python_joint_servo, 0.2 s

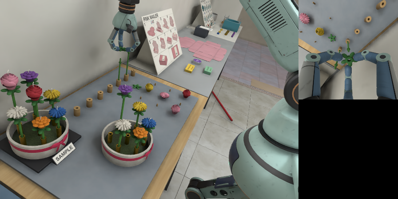R joints 8 37 69 1 64 -20, 588 -82 180, 1 0 -100, 98 20 0, 29, tips 0 -23 132, 20 11 132, -19 11 132. Torso joints 249. Base. Camera 186 638 512, 26 -79 -55, -89 -42 18
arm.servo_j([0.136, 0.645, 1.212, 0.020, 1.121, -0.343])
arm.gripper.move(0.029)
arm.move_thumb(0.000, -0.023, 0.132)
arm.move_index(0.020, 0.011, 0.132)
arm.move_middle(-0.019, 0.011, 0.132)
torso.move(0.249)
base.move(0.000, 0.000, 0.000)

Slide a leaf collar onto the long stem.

arm.servo_j([0.137, 0.651, 1.214, 0.021, 1.114, -0.344])
arm.gripper.move(0.014)
arm.move_thumb(0.000, -0.019, 0.130)
arm.move_index(0.014, 0.006, 0.129)
arm.move_middle(-0.015, 0.011, 0.130)
